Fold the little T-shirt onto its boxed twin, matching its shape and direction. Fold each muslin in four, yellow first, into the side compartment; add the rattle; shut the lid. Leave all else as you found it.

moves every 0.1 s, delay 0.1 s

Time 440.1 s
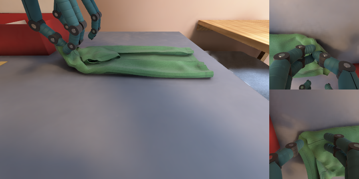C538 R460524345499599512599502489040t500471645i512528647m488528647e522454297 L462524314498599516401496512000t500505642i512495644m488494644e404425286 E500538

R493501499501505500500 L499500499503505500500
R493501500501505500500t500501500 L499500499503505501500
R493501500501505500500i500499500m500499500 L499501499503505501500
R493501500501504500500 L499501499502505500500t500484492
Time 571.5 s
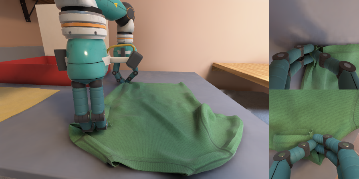C522 R482534299500600500512500401000t500496642i512505644m488507645e547440293 L489535367500600501599500486000t500505642i512492645m488492644e441461313 E508522

R500491499 L492498502m500513494
R500490499 L492496502
R500490499 L495493502m500513494
R500488499499501500500 L497490502t500485492
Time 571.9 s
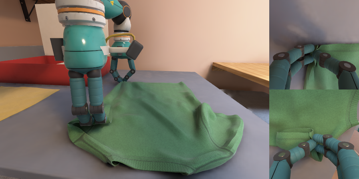C522 R479529296500600500512500401000t500496642i512505644m488507645e545437290 L484532366500600500599499486000t500505642i512493645m488493644e436460311 E508522

R501487499 L499488502
R503487500500502500500 L500488501
R504487499500503500500 L501488501501500501500i500515493
R506486499500503500500 L502490501501500502500
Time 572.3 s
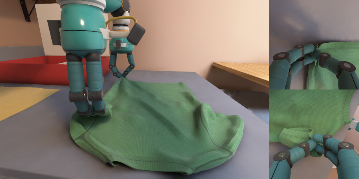C522 R480523296500600500508500400000t500496642i512505644m488507645e547433289 L484527366500600501599500486000t500505642i512493645m488493644e436457311 E508522

R507487499500503500500 L504492501502500503500
R507490499500503500500 L505493500503500503500
R508491499500503500500 L507494499503500503500
R508492499500503499500 L507495498502500503500
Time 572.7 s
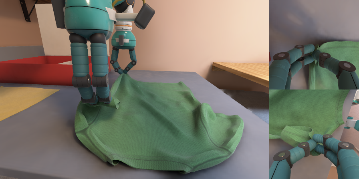C522 R483519296500600500505500400000t500496642i512505644m488507645e551430288 L486524366496600504599505486000t500505642i512493645m488493644e438455310 E508522

R509493499500503499500 L508496498502500503500
R509495499500503500500 L508497499502500503500
R509496499 L508499499502500502500
R507497499500502500500 L507500499502500502500
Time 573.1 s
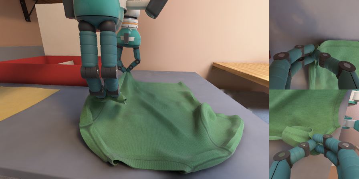C522 R488516295500600500500500400000t500496642i512505644m488507645e554428287 L489523366492599507599509486000t500505642i512493645m488493644e441454310 E508522

L504500499
R501500500
hold
L500500500
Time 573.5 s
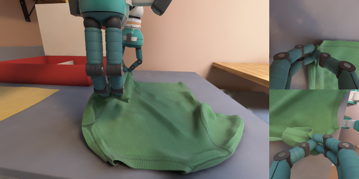C522 R488516295500600500499500400000t500496642i512505644m488507645e555427287 L490523366491599508598510486000t500505642i512492645m488493644e442454310 E508522

hold
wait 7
R504500501500500501500 L502500500501500501500
R509500501500501501500 L504500499502500502500
R512501501500501502500 L506500498502500503500m500513494
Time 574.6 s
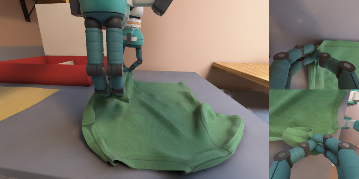C522 R490516295499600500499500400000t500496642i512505644m488507645e557427287 L491523366489599509598512486000t500505642i512492645m488493644e443453310 E508522

R513502502500501502500 L506500498503499503500
R515502502500502502500 L507501499503499503500
R515502502500502502500 L508501499504500504500
R516504500500502502500 L508501498504500505500
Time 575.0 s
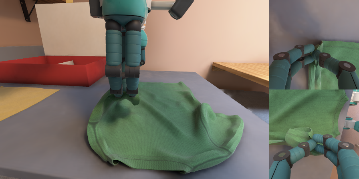C522 R495517296496600500497500400000t500496642i512505644m488507645e565427286 L493523365484598514598517488000t500505642i512492645m488493644e447453310 E508522

R517505499500502502500 L508501498504499505500
R516505499500503503500 L508502498504499505500
R516506498500503503500 L509502498504499505500
R517509497500504503500 L509503498504499505500
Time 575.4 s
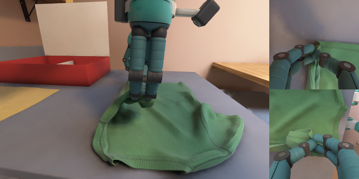C522 R502519295492600500493500400000t500496642i512505644m488507645e573428285 L496524364478596519596524490000t500505642i512492645m488493644e453453309 E508522

R516511497500504503500e517502496 L509504498503499506500
R514512497500504503500e515501496 L508505498503499506500
R513512498500504503500 L508506498502499505500
R511512497500503502500 L507508498502499505500
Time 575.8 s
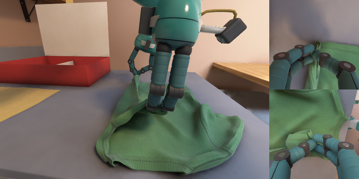C522 R511525296487599501487499401000t500496642i512505644m488507645e582430285 L503527366469592523594534493000t500505642i512492645m488493644e463455309 E508522

R508511497 L507507498502499505500
R506511496 L507507498502499504500
R505511496 L506508499
R504510496 L505509500501500501500
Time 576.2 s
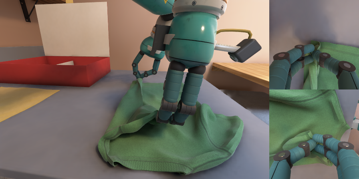C522 R514529295487599501486499401000t500496642i512505644m488507645e585433285 L505529365463590524592539495000t500505642i512492645m488493644e470459307 E508522

R503509497 L503509500
L502506499
R500502499
hold
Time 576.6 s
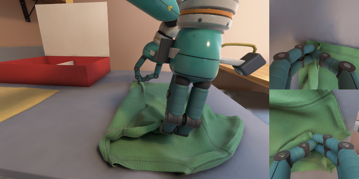C522 R515532294487599501486499401000t500496642i512505644m488507645e585434286 L506532365463589525592539495000t500505642i512492645m488493644e471461307 E508522

hold
hold
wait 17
L503500500
R501501499 L506501499
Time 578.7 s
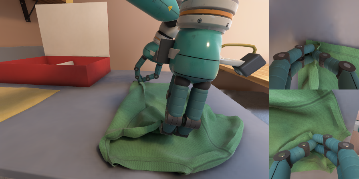C522 R515532293487599501486499401000t500496642i512505644m488507645e585434286 L507532365463590525592539495000t500505642i512493645m488493644e471461306 E508522

R501502499500500499500 L508501499499500501500
R501502499500500498500 L509501499
R501501499 L508500499
R501501499500500498500 L507500499
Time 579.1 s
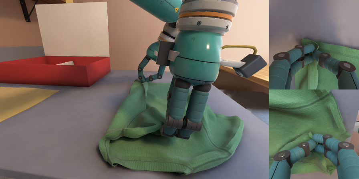C522 R515533293488599501486500401000t500496642i512505644m488507645e584434286 L510532365462589524592540495000t500505642i512493645m488493644e476464304 E508522

R500500498t500510495i500492497m500491496 L505501500500500497500t500491496i500510496m500508497
R499500498500500498500t500498500i500502500m500500499 L504501500499501494500t500502501i500500499m500499500
R499500498500500498500t500489503i500509502m500507502 L502500500499501492500t500512503i500492501m500491502
R499499499500500497500t500489503 L502500500499502492500t500511503m500492502
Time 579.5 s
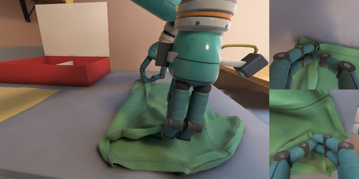C522 R515533292492600501486500401003t500490644i512510646m488510646e582434287 L512533364471593523595532493004t500511644i512489646m488489646e473462306 E508522

R500499498t500486503i500512502m500511502 L502500500499502492500t500515503i500488502m500489502
R499499498500500498500t500494501i500506501m500505501 L503500499499502493500t500506501i500495501m500495501
R500500498499500497500t500493500i500507500m500507500 L503500499499501493500t500507500i500493500m500493500
L503501500499501492500t500503500i500497500m500496500
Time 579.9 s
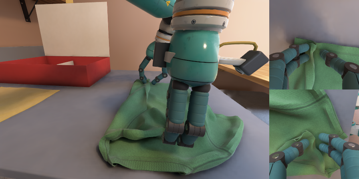C522 R515533291496600501486500401021t500480646i512519647m488519647e580433287 L514533364481595523597521491023t500521645i512481647m488481647e467460308 E508522

R499499499500500498500 L502501500498502492500t500504500i500495500m500495500
R499499498500500498500 L502501499498502492500i500497500
R499499498500500497500 L502500499499501492500
R500499498 L503501499499501493500
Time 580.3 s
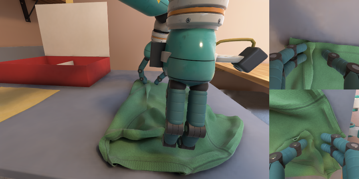C522 R515532291499600501486500401026t500478645i512521646m488521647e577432288 L515533364492597522599511488029t500524646i512477647m488477647e460459310 E508522

R501493497499500499500 L507500499499501495500
R502486496 L511499498499501496500
R504480497 L514497497499501497500
R507477499 L512494496499501497500
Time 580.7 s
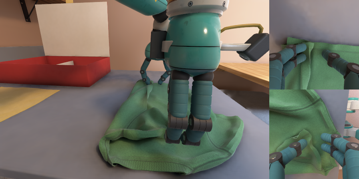C522 R516526289499600500486500401026t500478645i512521646m488521647e579429286 L520532363499598520599504487030t500524646i512477647m488477647e460460310 E508522

R513476503e516485486 L511487496498500497500
R517476505 L510481496498500498500
R521481506 L508479496498500499500
R523488506 L506479496498501499500
